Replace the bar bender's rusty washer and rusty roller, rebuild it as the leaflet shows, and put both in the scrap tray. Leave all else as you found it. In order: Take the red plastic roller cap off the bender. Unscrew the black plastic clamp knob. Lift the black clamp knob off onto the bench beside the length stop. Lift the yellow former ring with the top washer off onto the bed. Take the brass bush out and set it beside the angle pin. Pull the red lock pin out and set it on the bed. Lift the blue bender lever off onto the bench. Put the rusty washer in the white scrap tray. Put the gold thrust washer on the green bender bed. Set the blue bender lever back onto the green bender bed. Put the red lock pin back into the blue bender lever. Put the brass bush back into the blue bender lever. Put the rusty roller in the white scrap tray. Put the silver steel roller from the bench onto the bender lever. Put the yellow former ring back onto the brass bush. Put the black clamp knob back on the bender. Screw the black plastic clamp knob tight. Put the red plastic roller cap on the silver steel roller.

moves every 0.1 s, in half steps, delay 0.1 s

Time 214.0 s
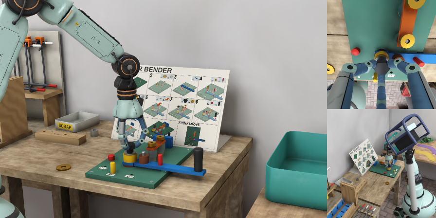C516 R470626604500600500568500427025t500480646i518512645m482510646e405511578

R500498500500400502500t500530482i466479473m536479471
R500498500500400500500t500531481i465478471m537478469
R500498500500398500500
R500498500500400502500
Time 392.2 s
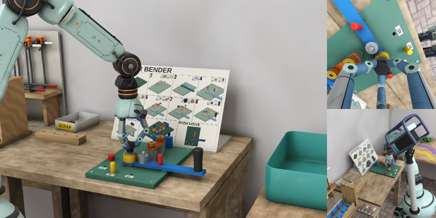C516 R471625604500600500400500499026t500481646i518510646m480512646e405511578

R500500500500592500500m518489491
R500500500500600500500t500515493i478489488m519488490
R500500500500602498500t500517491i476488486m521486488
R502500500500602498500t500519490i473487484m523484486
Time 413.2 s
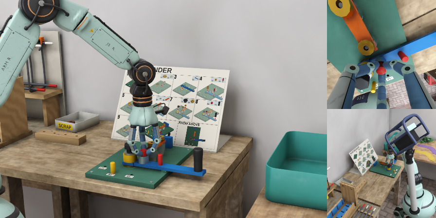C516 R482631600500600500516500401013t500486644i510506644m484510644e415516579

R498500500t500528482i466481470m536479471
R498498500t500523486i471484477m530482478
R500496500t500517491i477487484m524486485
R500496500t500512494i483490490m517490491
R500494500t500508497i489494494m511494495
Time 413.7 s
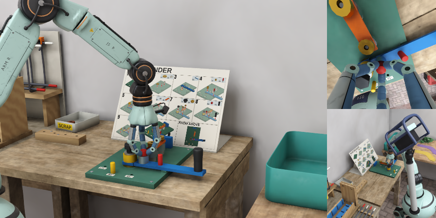C516 R482630600500600500516500401014t500485645i511506645m484510645e414516579

R500492500t500506498i491495495m509495497
Rt500505498i492495496m507496498
Rt500505498i493496496m506497498
Rt500504498i494496497m505498498
Rt500503498i495497497
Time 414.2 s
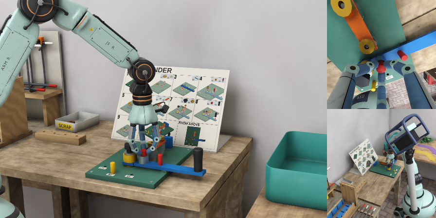C516 R482630600500600500516500401018t500483646i513507646m483510646e414516579

Rt500502499i496498498m503499499
Rt500501499i499499499m501499499
Rt500499500i501500500m499500500
Rt500497500i503501500m497501500
R500498500t500495500i504503500m496502500
Rt500484501i516510500m486508500
Rt500482500i518511500m486508500
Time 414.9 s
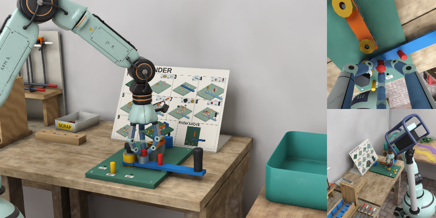C516 R482629600500600500516500401023t500481646i515508646m481511647e414516579

Rt500485500m489506500
Rm495503500
Ri503502500
hold
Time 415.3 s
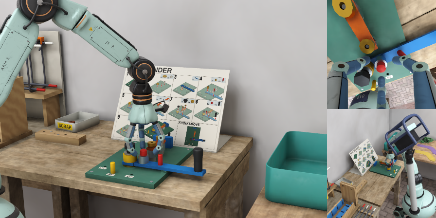C516 R482629600500600500516500401058t500463646i532518646m468518647e414516579

R500492500
R500482498
R502464498
R504446498
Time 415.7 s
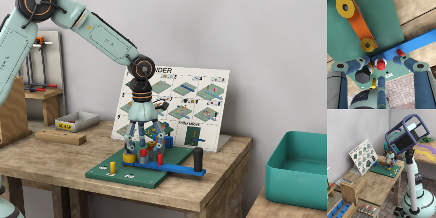C516 R482626599500600500516500401059t500462646i533519646m467519647e413515579

R504424496
R506410494
R506408494
R504418496
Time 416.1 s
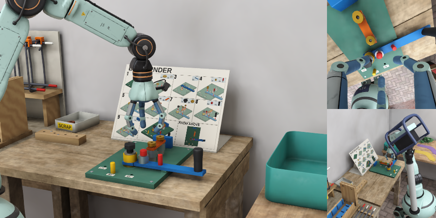C516 R483609599500600500517500401059t500462646i533519646m467519647e407511576

R504434496
R502456496
R502478498
hold
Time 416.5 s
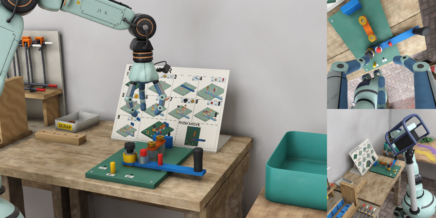C516 R484596598500600500517500401059t500462646i533519646m467519647e403509574

hold
hold
hold
hold
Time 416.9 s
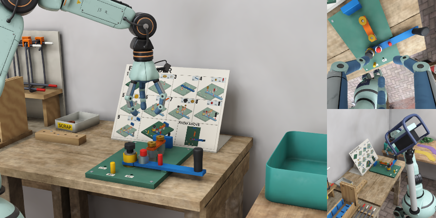C516 R484596598500600500517500401059t500462646i533519646m467519647e403509574

hold
hold
hold
hold
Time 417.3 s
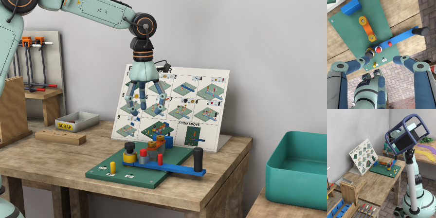C516 R484596598500600500517500401059t500462646i533519646m467519647e403509574

done
